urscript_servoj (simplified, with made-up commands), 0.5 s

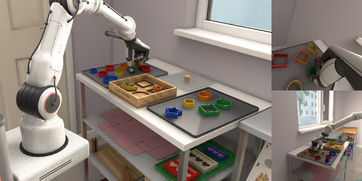R joints -9 22 95 -8 28 -6, 744 134 885, 3 1 -100, 99 15 4, 13, tips 21 41 177, 22 89 178, 9 62 99, -14 57 88, -30 56 79. Torso joints 384. Base. Camera -435 -804 1391, 72 57 -39, 63 -78 3
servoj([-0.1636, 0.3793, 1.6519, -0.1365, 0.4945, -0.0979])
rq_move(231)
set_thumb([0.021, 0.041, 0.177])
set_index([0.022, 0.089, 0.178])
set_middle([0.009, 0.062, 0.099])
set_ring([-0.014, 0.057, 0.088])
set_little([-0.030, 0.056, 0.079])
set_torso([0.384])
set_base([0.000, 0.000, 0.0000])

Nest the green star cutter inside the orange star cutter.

servoj([-0.1505, 0.3077, 1.6263, -0.1933, 0.6051, -0.0871])
rq_move(255)
set_thumb([0.021, 0.044, 0.176])
set_index([0.022, 0.086, 0.177])
set_middle([0.009, 0.062, 0.097])
set_ring([-0.014, 0.059, 0.085])
set_little([-0.030, 0.057, 0.078])
